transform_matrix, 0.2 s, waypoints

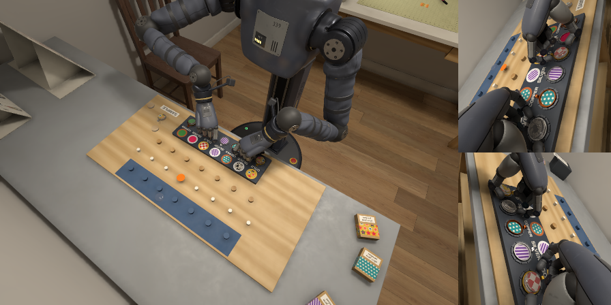R 410 1 844, 0 0 -100, 60 80 0, 23, tips 16 20 107, 16 73 108, 6 44 67, -10 42 58, -22 40 52. L 389 160 842, 0 0 -100, -79 61 0, 24, tips 17 -20 107, 17 -73 108, 6 -44 64, -10 -41 57, -22 -41 51. Base. Camera 785 420 1582, -41 -36 -84, -67 74 1
right matrix: -0.803 0.595 0.000 0.410 0.595 0.803 -0.003 0.001 -0.002 -0.003 -1.000 0.844; gripper: 0.023; thumb: 0.016 0.020 0.107; index: 0.016 0.073 0.108; middle: 0.006 0.044 0.067; ring: -0.010 0.042 0.058; little: -0.022 0.040 0.052
left matrix: -0.608 -0.794 0.002 0.389 -0.794 0.608 -0.003 0.160 0.001 -0.003 -1.000 0.842; gripper: 0.024; thumb: 0.017 -0.020 0.107; index: 0.017 -0.073 0.108; middle: 0.006 -0.044 0.064; ring: -0.010 -0.041 0.057; little: -0.022 -0.041 0.051
base: 0.000 0.000 0.000

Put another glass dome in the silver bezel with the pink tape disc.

right matrix: -0.803 0.596 0.000 0.410 0.596 0.803 -0.003 0.001 -0.002 -0.003 -1.000 0.844; gripper: 0.024; index: 0.016 0.074 0.108; middle: 0.006 0.044 0.073; ring: -0.010 0.041 0.062; little: -0.021 0.039 0.058
left matrix: -0.608 -0.794 0.002 0.389 -0.794 0.608 -0.003 0.160 0.001 -0.004 -1.000 0.842; thumb: 0.016 -0.020 0.106; index: 0.016 -0.074 0.107; middle: 0.006 -0.044 0.070; ring: -0.010 -0.040 0.064; little: -0.021 -0.040 0.054
